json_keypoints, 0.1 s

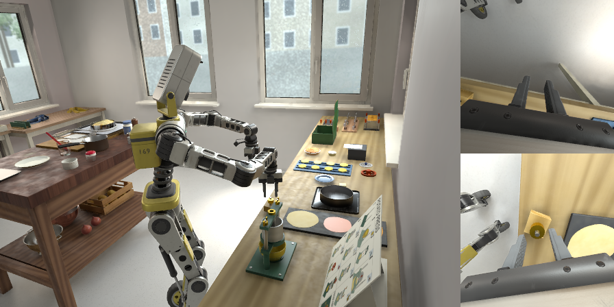R 480 -63 88, 0 0 -100, 98 -19 0, 42. L 450 221 127, 0 0 -100, 52 86 0, 28. Base. Camera 149 -1381 807, 11 93 -35, 99 -14 -6
{"right": {"points": [480.4, -62.1, 207.9, 449.7, -56.7, 87.9, 511.0, -68.5, 87.9]}, "left": {"points": [449.8, 220.9, 247.0, 462.6, 241.0, 127.0, 437.8, 200.1, 127.0]}, "base": [0.0, 0.0, 0.000]}

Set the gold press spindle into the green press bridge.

{"right": {"points": [479.8, -63.1, 186.9, 449.6, -57.1, 66.8, 511.0, -68.3, 67.0]}, "left": {"points": [449.8, 220.9, 247.0, 462.6, 241.0, 127.0, 437.9, 200.1, 127.0]}, "base": [0.0, -0.1, 0.000]}
